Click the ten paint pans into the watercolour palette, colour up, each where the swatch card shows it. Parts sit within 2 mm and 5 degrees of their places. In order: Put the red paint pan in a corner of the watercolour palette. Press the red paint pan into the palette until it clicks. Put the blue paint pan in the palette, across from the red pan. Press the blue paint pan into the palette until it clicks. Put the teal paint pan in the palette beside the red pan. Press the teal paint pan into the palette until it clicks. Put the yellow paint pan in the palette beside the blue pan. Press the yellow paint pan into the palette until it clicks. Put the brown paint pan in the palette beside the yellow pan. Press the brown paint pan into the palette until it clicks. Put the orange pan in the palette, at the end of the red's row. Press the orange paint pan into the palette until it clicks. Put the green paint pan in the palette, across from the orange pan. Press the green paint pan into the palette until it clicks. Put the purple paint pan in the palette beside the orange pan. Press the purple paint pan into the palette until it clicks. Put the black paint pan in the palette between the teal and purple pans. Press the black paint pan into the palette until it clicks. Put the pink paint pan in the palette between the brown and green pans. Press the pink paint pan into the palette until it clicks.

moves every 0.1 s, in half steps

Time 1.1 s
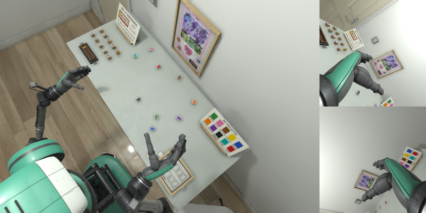C570 R509642272504483598599514498096t515488623i521606624m504606625r487607622l472604602e509723203 L414691353599486498497493400096t515512623i521394624m504394625r487393622l472396602e333757279

hold
R497492499e490502513 L499494498
R497478497e470500532 L497478499e513492501
R496460495502500499500e453490543 L497460497502500499500e522478502
R494448496e445476544 L497448497e523468503
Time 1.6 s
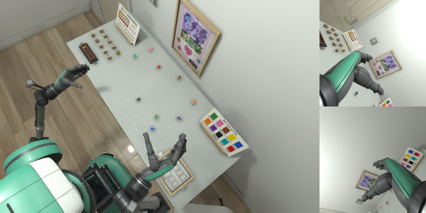C570 R509636272504482598599513499096t515488623i521606624m504606625r487607622l472604602e504722208 L413685353599486497497494400096t515512623i521394624m504394625r487393622l472396602e336755280

R497440497e445464544 L497442497e516458508
R500448500e450464531 L497448499e513458505
R503456501e455468521 L501454502e511458500
R503460501e455470517 L503458501e509458496
R503458501e454466519 L503456501e510458498
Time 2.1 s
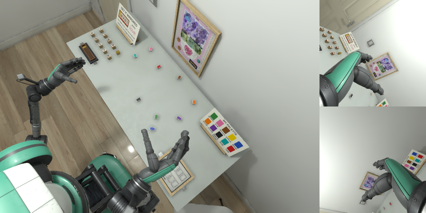C570 R508623271504482598599513499096t515488623i521606624m504606625r487607622l472604602e492713216 L413672352599486497497494400096t515512623i521394624m504394625r487393622l472396602e339745281

R503458501e453466522 L500458500e510460498
R503464503e447468524 L501464502498500501500e511462495
R504476505498500501500e441478520 L502476504e514466486
R504492505e447490520 L503490503e512480486
Re469500515 Le508494492
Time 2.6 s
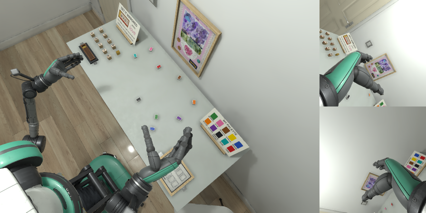C570 R509617272504483599599513499096t515488623i521606624m504606625r487607622l472604602e479707221 L414666353599486497496493400096t515512623i521394624m504394625r487393622l472396602e342736278

hold
hold
hold
hold
Lm500501500
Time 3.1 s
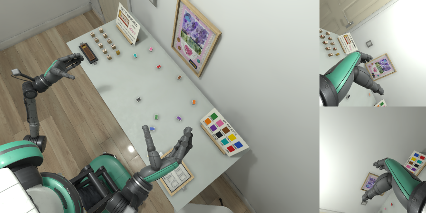C570 R509617272504483599599513499096t515488623i521606624m504606625r487607622l472604602e478707222 L414666353599486498497493400096t515512623i521394624m504394625r487393622l472396602e342736279

Li498500500m500515500r500508501l500501501
Li496500500m500547485r500538496l502520507
Li495500500m501554465r502562471l505552498
Lm502539454r502551451l507561471
Li498500500m502516466r503523453l505538452
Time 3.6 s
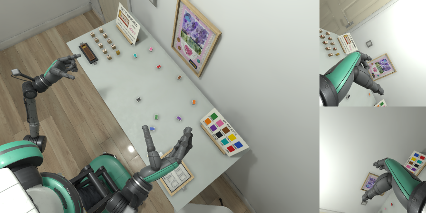C570 R509617272504483599599513499096t515488623i521606624m504606625r487607622l472604602e478707222 L414666353599486498497493400072t515512623i516396624m505454584r490459582l478459587e342736279

Ll502511465
Ll500499484
Lr500500498
Lr500500499 B500501497
Ll500500499 B499505490
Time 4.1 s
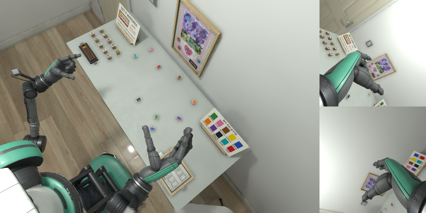C570 R509617272504483598599513498096t515488623i521606624m504606625r487607622l472604602e478707222 L414666353599486497496493400071t515512623i515394624m506457575r490460567l479461561e342736279

B497510479
B496515467
B495520455
B494525445
B494530436
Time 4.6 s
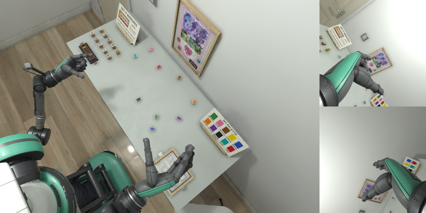C570 R510617260518483597598513484096t515488623i521606624m504606625r487607622l472604602e472707217 L428666354598486483482493402071t515512623i515394624m506457575r490460566l478461560e345736290

B493533429
B493536423
B492537419
B493539416
B493539415
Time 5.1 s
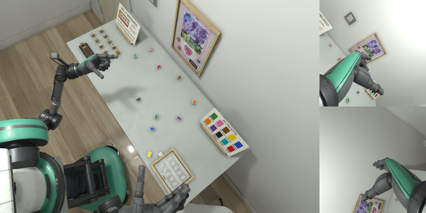C570 R506617239544483588590513458096t515488623i521606624m504606625r487607622l472604602e458707208 L453666352589486457455493411071t515512623i515394624m506457575r490460566l478461560e355736312

B493539415
B492537418
B492536423
B493533429
B494529436
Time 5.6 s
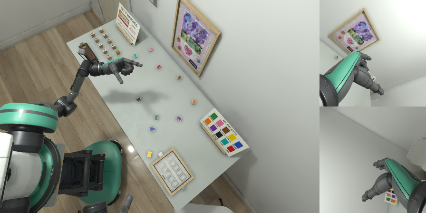C570 R497617221566483573575513435096t515488623i521606624m504606625r487607622l472604602e442707203 L476666344574486434433493426071t515512623i515394624m506457575r490460566l478461560e372736332

B495525445
B495520456
B496515467
B497510478
B499505489
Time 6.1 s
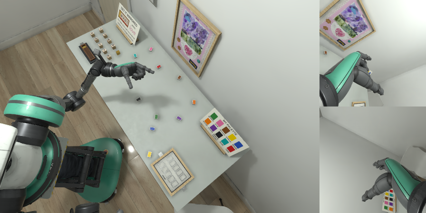C570 R491617213575483564566513426096t515488623i521606624m504606625r487607622l472604602e433707202 L486666338565486425424493435071t515512623i515394624m506457575r490460566l478461560e383736340

hold
L501500497
hold
hold
hold
